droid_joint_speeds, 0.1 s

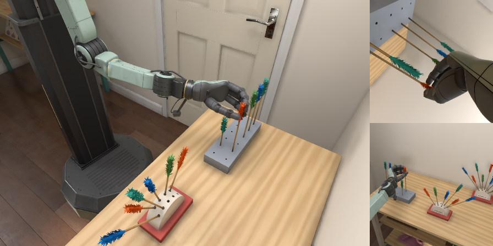R joints -10 6 88 -111 20 24, 737 162 981, 99 -14 -9, 14 99 1, 12, tips 19 40 150, 27 71 150, 5 70 151, -17 71 146. Torso joints 724. Base. Camera 1019 -400 1492, -50 54 -68, 73 68 1

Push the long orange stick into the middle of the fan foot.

[0.00, -0.02, 0.32, -0.78, 0.13, 0.80, 1.00, 0.000, 0.000, 0.000, 0.000, 0.000, 0.000, 0.000, 0.000, 0.000, 0.004, -0.012, -0.004, 0.000, 0.000, 0.000, 0.00]
